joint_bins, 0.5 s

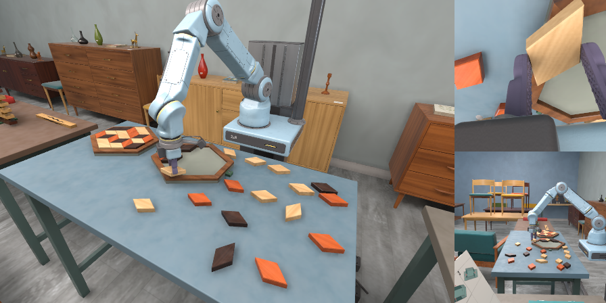R joints 16 45 14 99 -27 45 32, 594 -60 67, 0 0 -100, -60 -80 0, 41. Torso joints 538. Base. Camera 1046 362 469, -78 -40 -49, -47 88 2

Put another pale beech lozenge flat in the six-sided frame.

142 118 109 154 152 104 167 114 128 128 128 128
